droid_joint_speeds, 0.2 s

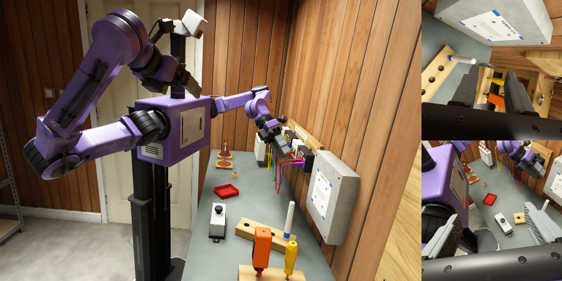R joints 137 98 94 108 116 127 -84, 276 -322 580, 2 87 -49, 100 -2 0, 94. L joints 110 40 81 124 -99 -71 -26, 510 12 349, 66 -35 -66, 34 -64 69, 40. Torso joints 832. Base. Camera 620 -834 642, -42 86 -30, 89 45 5

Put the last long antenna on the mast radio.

[0.00, -0.01, 0.00, 0.00, 0.01, -0.01, 0.01, 0.00, -0.13, -0.58, -0.11, -0.81, 0.72, -0.08, 0.48, 0.57, 0.000, 0.000, 0.000, 0.00]
